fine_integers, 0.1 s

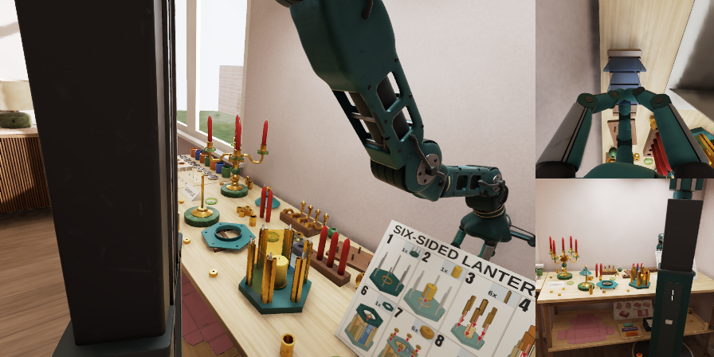R 631 106 152, 0 0 -100, -100 0 0, 0, tips 0 -6 151, 6 3 151, -9 5 152. Base. Camera -39 -346 544, 24 91 -33, 97 -23 9
63144,10638,15217,22233,-22140,37,0,0,-647,15147,551,318,15146,-919,530,15179,0,0,0

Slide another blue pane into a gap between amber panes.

63149,10641,16807,22230,-22132,28,1898,0,1349,13862,-1862,-1032,13182,1618,-933,13214,-17,-1,2
